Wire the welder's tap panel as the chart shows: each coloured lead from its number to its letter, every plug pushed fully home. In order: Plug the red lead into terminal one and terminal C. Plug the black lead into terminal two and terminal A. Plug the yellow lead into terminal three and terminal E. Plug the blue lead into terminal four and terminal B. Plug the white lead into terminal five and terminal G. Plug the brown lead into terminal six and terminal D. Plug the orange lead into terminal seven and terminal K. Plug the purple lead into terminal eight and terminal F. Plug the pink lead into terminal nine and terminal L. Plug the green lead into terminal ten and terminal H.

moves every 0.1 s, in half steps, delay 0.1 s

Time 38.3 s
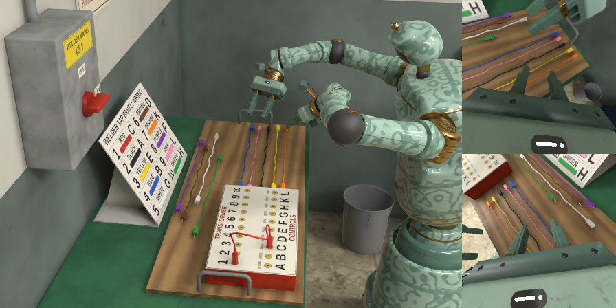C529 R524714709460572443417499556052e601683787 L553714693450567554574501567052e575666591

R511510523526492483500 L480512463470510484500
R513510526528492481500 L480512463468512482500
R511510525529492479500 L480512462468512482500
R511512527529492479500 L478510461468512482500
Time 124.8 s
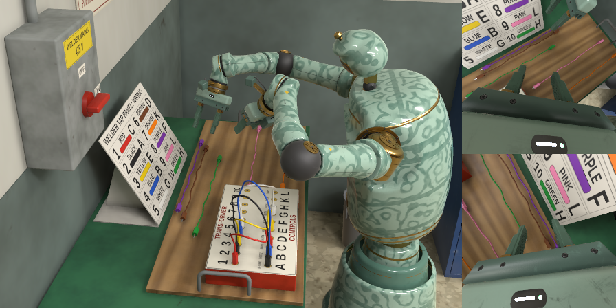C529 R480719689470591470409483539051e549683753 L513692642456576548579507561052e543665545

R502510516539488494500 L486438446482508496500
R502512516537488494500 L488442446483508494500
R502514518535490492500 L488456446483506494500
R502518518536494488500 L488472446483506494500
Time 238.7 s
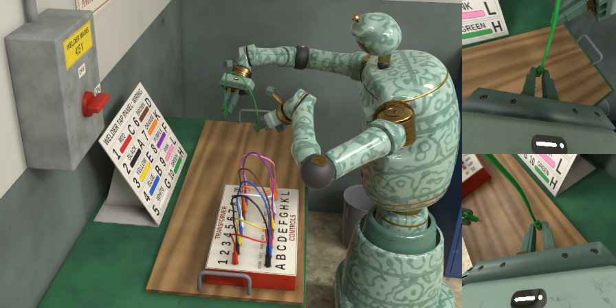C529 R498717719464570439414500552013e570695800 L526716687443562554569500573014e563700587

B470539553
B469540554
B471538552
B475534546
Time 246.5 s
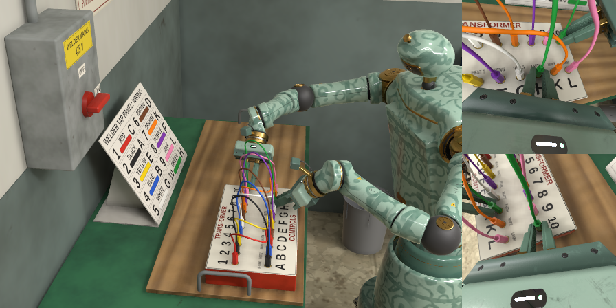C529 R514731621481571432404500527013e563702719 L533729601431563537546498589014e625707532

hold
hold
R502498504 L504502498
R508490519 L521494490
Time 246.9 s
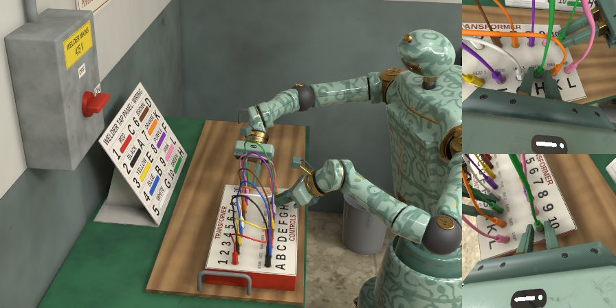C529 R514731621482571432404500527021e563702719 L533728600431562537546499589022e625707532

R514480538498500502500 L538484484
R517462562 L549468494
R519446579500500500538 L552450506502500500538
R519434583 L550436518
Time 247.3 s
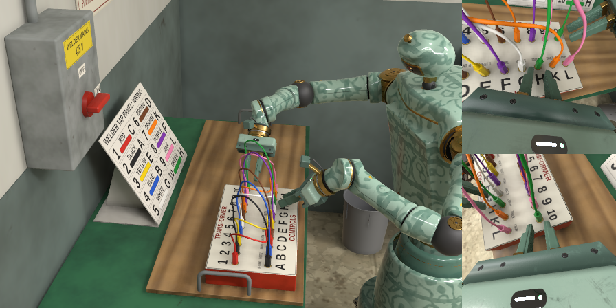C529 R517726629481570431404500527021e563700728 L540725598431562537546499589022e630705529

R517426578 L548428524
R518422574 L549422508
R518422571 L554422488
R518436554 L548436481
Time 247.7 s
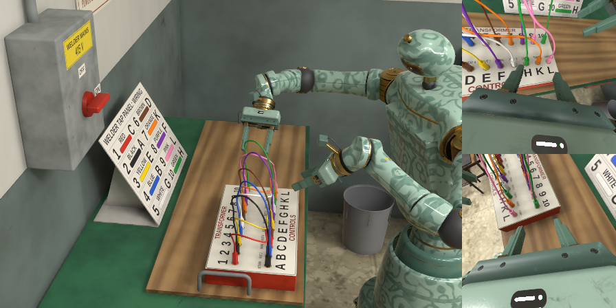C529 R520711646480570431404500527059e566693743 L551711601430561537546498589060e633698526

R514454538 L536454484
R506476521 L517476492
hold
L500498500
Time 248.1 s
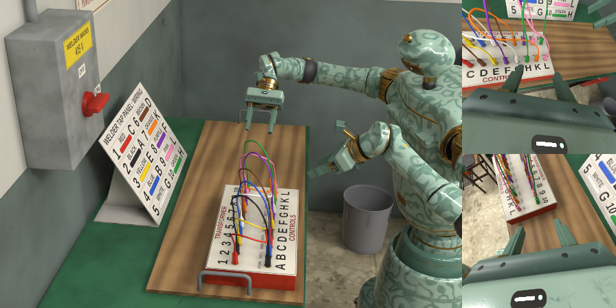C529 R523701654481570431404500527059e569689749 L559701598430561537546498589060e639692524

hold
hold
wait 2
R500500502 L500498502
hold
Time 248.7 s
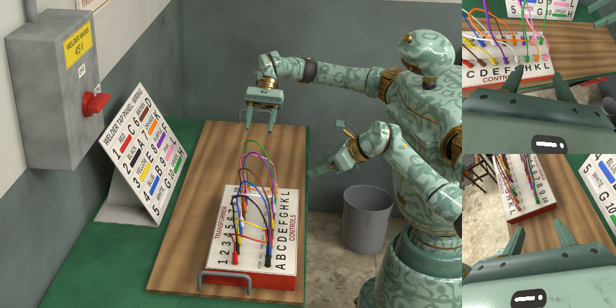C529 R523701655481570432404500527059e569688749 L558701598431562537546498589060e639692524

hold
hold
hold
L502500500
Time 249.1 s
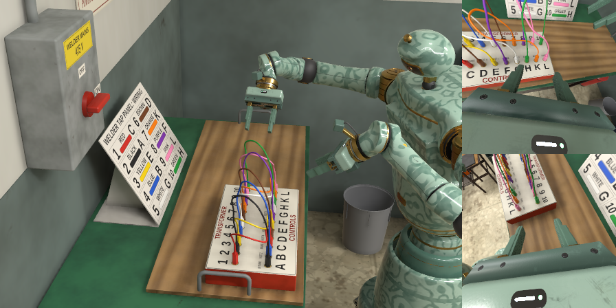C529 R523701655481570432404500527059e569689749 L558700598431562537546498589060e638692524

hold
hold
hold
hold
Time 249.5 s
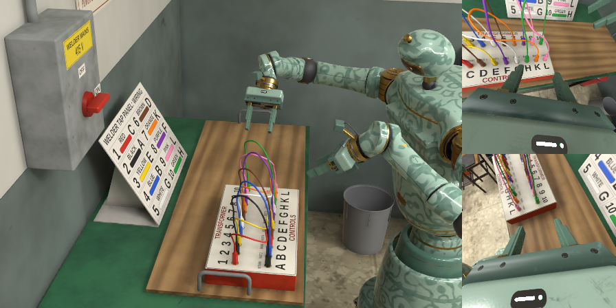C529 R523701655481570432404500527059e569689749 L558701598431562537546498589060e639692524

done
